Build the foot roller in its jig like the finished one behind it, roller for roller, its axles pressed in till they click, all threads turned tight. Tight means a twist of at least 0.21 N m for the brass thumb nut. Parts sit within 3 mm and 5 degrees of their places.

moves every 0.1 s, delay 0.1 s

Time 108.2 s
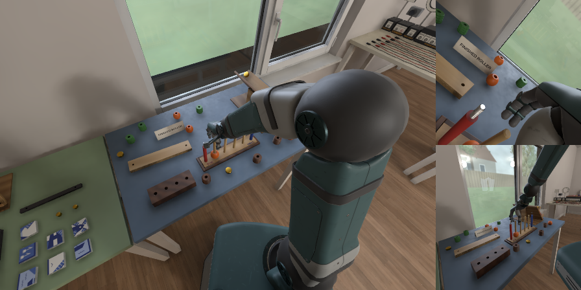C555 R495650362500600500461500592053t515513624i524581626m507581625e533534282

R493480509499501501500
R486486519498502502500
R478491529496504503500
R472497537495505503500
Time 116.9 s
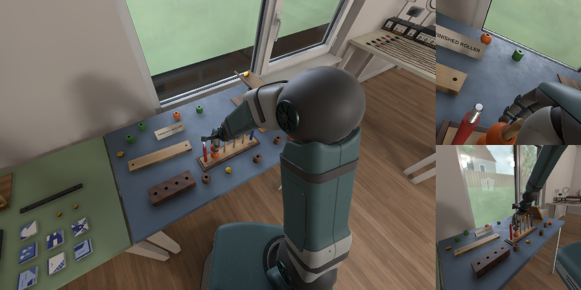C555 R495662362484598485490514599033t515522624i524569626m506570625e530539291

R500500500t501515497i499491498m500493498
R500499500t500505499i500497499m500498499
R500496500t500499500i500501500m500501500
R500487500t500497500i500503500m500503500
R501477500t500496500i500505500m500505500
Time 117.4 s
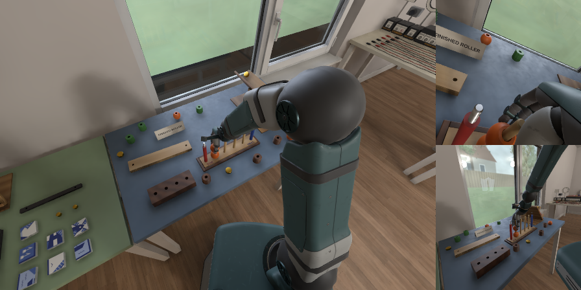C555 R495661362484598485490514599035t515520624i524570625m506571625e531539290

R501466499t500491500i500512500m500510500
R499460498500499500500t500494500i500509500m500507500
R497462494501497499500i500505500
R496468489502495499500t501500500
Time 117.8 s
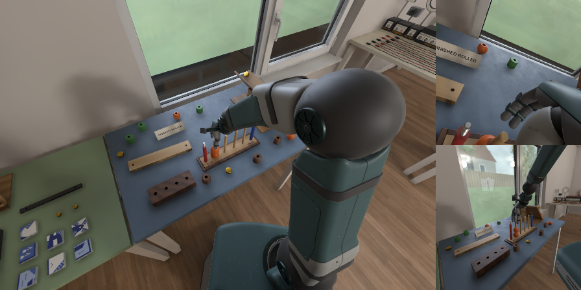C555 R495649362484598485490513599051t515513624i524580626m506580625e534534281

R493475479503490498500
R490482469505486496500
R488491464506483496500
R487500463506483496500
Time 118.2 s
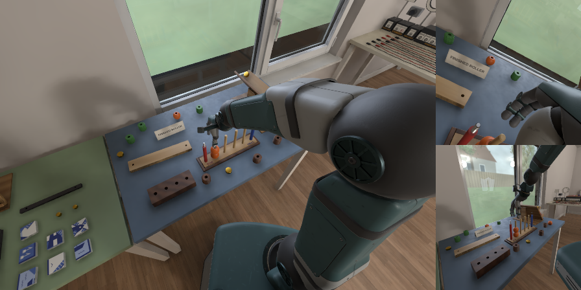C555 R493638354489599488477509597052t515513624i524581626m506580625e538530269

R487513465506483496500
R488525466505484496500
R489537471504486497500
R491547477504489498500
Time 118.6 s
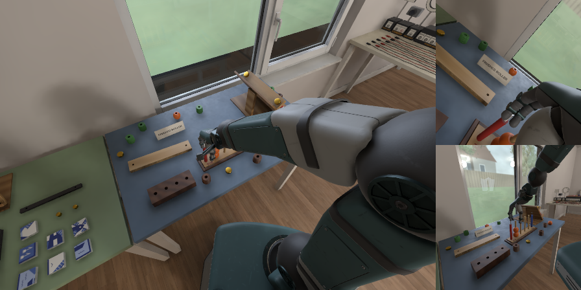C555 R488642340497600496454502589052t515513624i524581626m506580625e540529262

R494551485503493499500
R496548491501496500500
R497538495
R499527498
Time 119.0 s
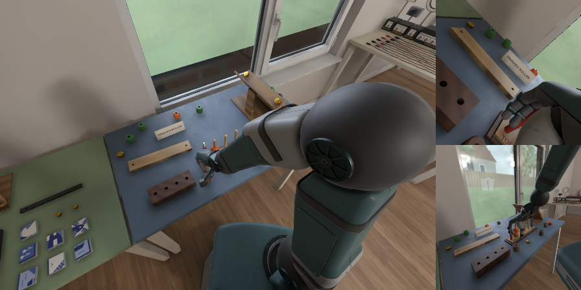C555 R486660333500600500444500583052t515513624i524580626m506580625e530533275

R500515499500500500500
R500508500
hold
hold
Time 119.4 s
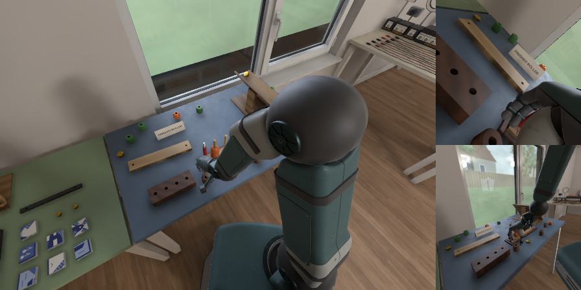C555 R486670332500600500444500583052t515513624i524580626m506580625e525536282

hold
R501507499
R501515499
R501517499
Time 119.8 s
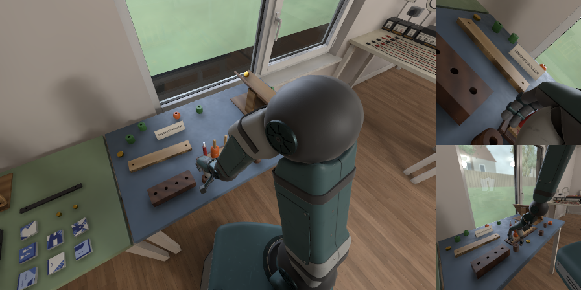C555 R486671332500600500444500583052t515513624i524580626m506580625e524537284

R500514500
R500508499
R500503500
hold
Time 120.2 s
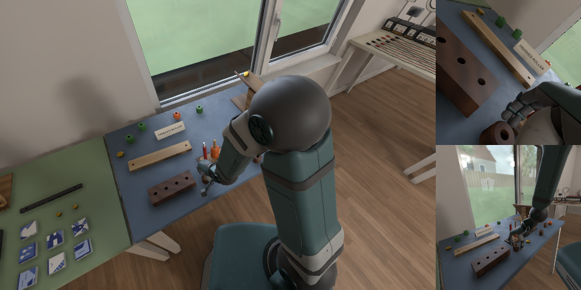C555 R486677332500600500444500583052t515513624i524580626m506580625e521540289

hold
Rt500505500i500495500m500495500
hold
Rt500505500i500495500
Rt500504500i500494500m500495500
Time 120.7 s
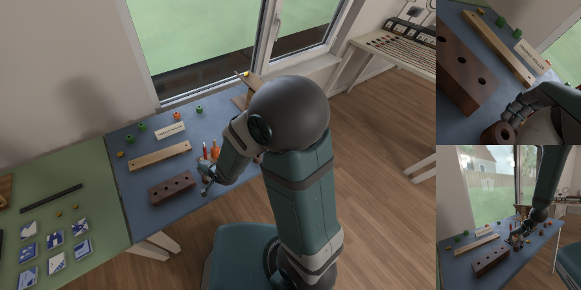C555 R486677332500600500444500583046t515516624i524577626m506577625e521541289

Rt500504500i500494500
Rt500504500i500494500m500495500
Rt500504500i500494500m501496500
Rt499500500i500499500m501496500
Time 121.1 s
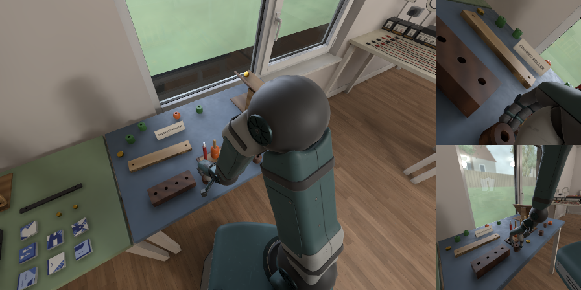C555 R486677332500600500444500583036t516520625i524571626m506572625e521541289

Rm500495500
Rt500502499i499497499m499500500
Rt501511498i499493499m500498499
Rt501517497i499491498m500496498
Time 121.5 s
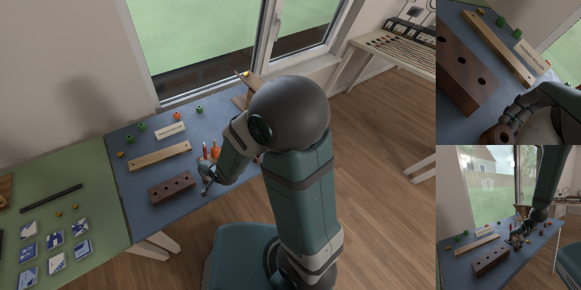C555 R486677332500600500444500583034t515519625i524569626m506568625e521540289

R500498500m500494498
R500491500i499491498
R500482500
R501471501t502515497
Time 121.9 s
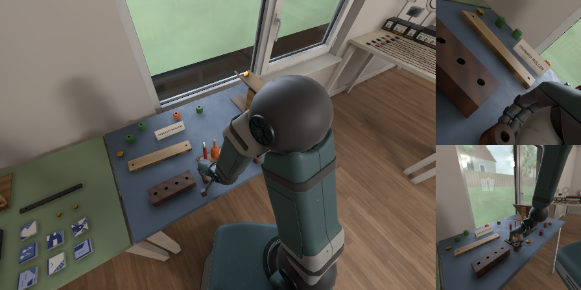C555 R486676332500600500444500583031t515522624i524568626m506569625e522540287

R501462503m500494498
R502454506500502500500
R504449510500503500500t502516497i498490498
R506448517500504500500
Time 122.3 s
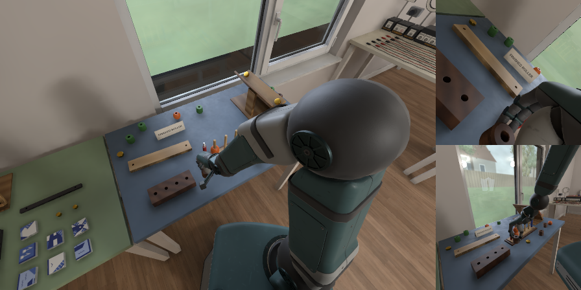C555 R486661333500600500445500583031t515522624i524568626m506568625e531532274

R507450523500505500500t502517496i498490497m500493498
R509455530500506500500
R511461535500507500500t502518496i499489497
R513468539500507500500t502519495
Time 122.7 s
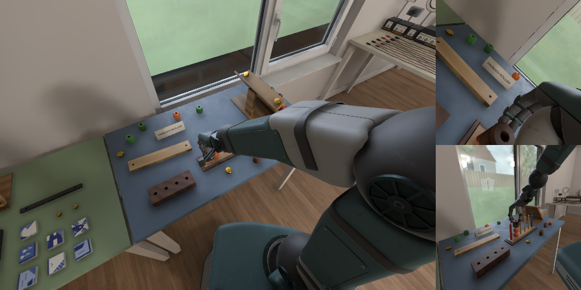C555 R489640342499600500451500587031t515522624i524568626m506568625e540529262

R513476539500507500500m500492497
R511485532500505500500i498489497
R509492523500504500500t502519495i498488497
R506497514t502520495
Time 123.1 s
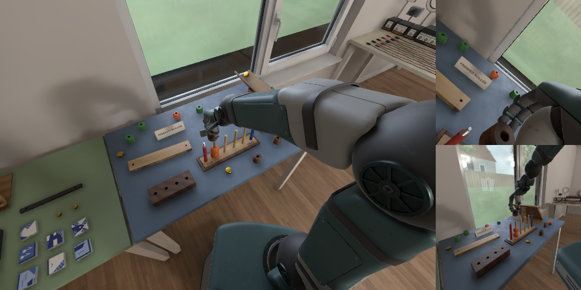C555 R493629357499600500459500591031t515522624i525568626m507568625e540529265

R504498508501501500500
hold
hold
hold
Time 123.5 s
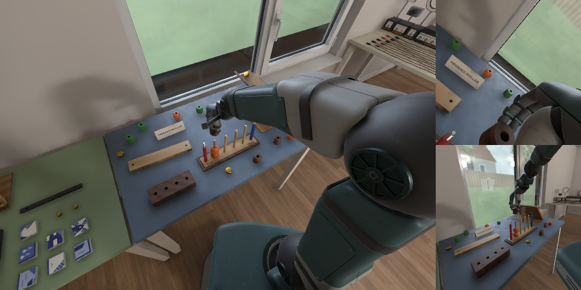C555 R495628361500600500461500592031t515522624i524568626m507568625e539530267

hold
R500510501
R499520501
R499525502
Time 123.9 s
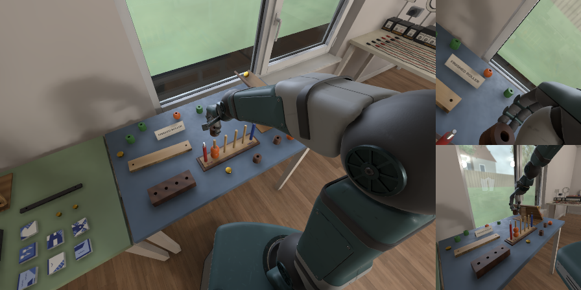C555 R495631362500600500461500592031t515522624i525568626m507568625e539530268

R499523501
R500518500
R500513500
R500510500
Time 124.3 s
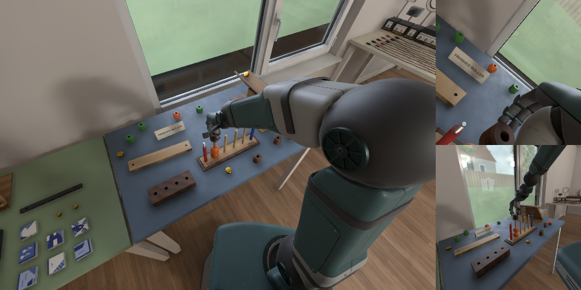C555 R495640362500600500461500592031t515522624i525568626m507568625e537531273

R500510500
R500513500
R501516500
R501519500
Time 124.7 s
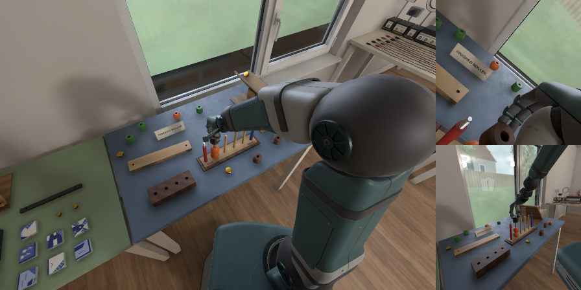C555 R495645362500600500461500592031t515522624i524568626m507568625e535532276

R500520500
R500518500
R500514500
R500508500
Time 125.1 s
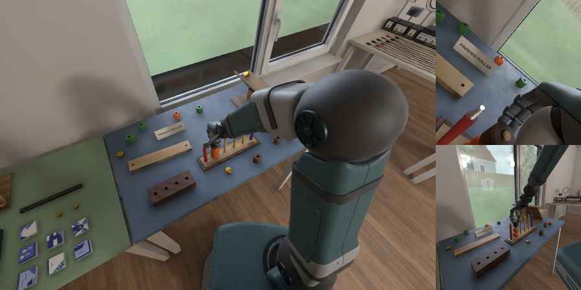C555 R495653362500600500461500592031t515522624i525568626m507568625e533534282

hold
hold
R500499500t502515497i498491498m500494498
R500496500t501505499i499497499m500498499
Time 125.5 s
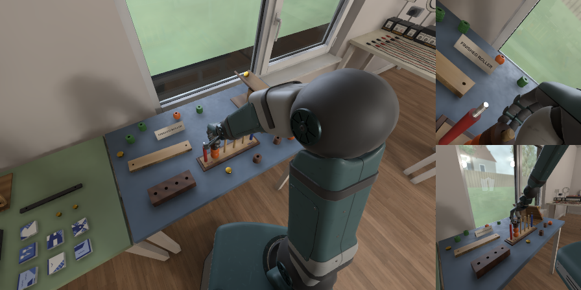C555 R495654362500600500461500592031t515522624i524568626m507568625e532535283

R500488500t500499500i500501500m500501500
R501480500t500497500i500503500m500503500
R502477499t500495500i500505500m500505500
R506478499500501500500t500490500i500513500m500512500
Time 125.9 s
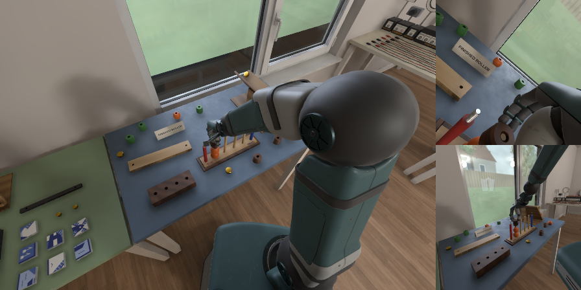C555 R495648362500600500461500592036t515520625i524571626m507570625e534534280

R517480499500504500500t500493500i500510500m500510500
R530483498500507500500t500497500i500506500m500506500
R543489497500510500500
R551496497499512500500
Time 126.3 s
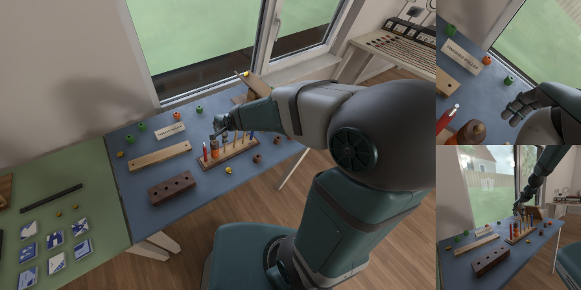C555 R504640361499600501468499595053t515513625i524581626m507581625e538531273

R554503497499512499500
R555509497500513499500
R554517497500513500500
R551524497500513500500
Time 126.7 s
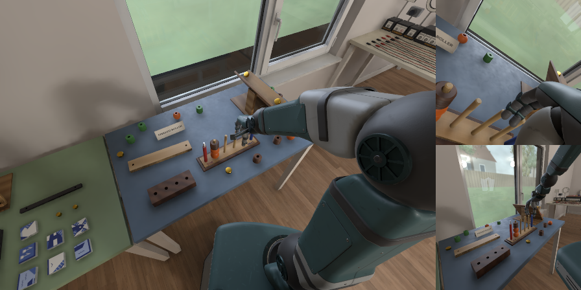C555 R525642360499600500486500599052t515513625i524581626m507581625e543530268

R546533497500511499500
R539539498500509499500
R529544498500507499500
R519543499500504500500
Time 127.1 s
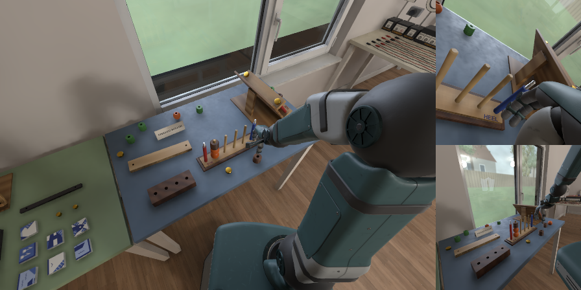C555 R541656359499600500501500600052t515513625i524581626m507581625e545532276

R510534499500502500500
R504523499
R502514499
R501508500
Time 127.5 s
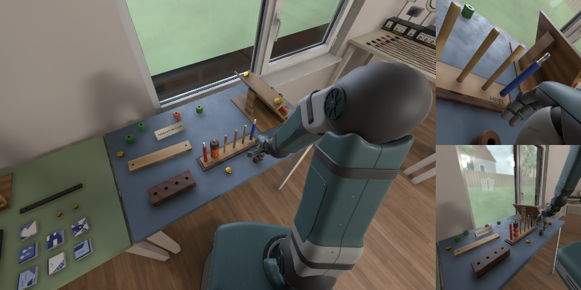C555 R545669358499600500504500600052t515513625i524581626m507581625e547537290

hold
hold
hold
R500507500
R500515500
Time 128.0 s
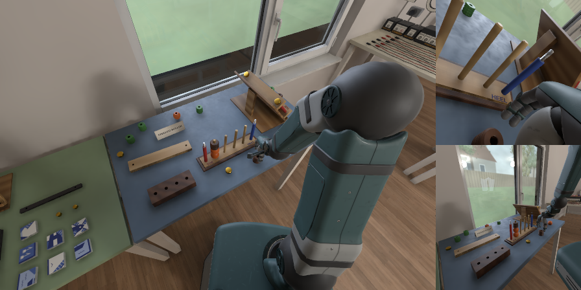C555 R545670359500600500504500600052t515513625i524581626m507581625e547538292

R500517500
R500514500
R500508499
hold
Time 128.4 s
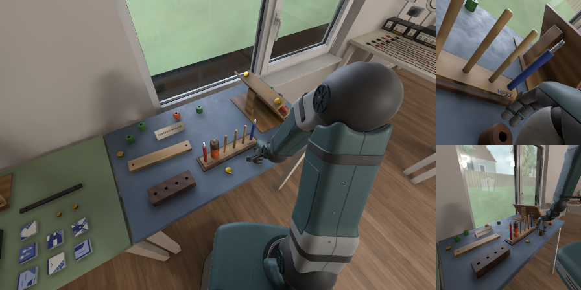C555 R545676359500600500504500600052t515513625i524581626m507581625e547542298

hold
hold
Rt500507500i499495500m500495501
R501500500500500500500m500495501
Ri500494500m500495500
